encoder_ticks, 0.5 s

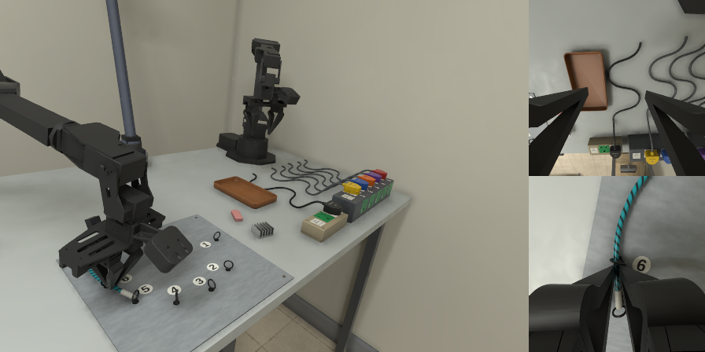R joints 26 49 52 1 88 2, 534 -240 19, -15 -6 -99, -39 92 1, 4. L joints 39 -10 110 0 79 38, 296 278 176, 1 -1 -100, 3 100 -1, 66. Camera 946 -368 368, -65 68 -34, 68 72 13
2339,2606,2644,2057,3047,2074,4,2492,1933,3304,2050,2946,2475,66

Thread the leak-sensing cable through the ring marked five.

2340,2603,2641,2053,3029,2047,0,2492,1933,3304,2050,2946,2475,66
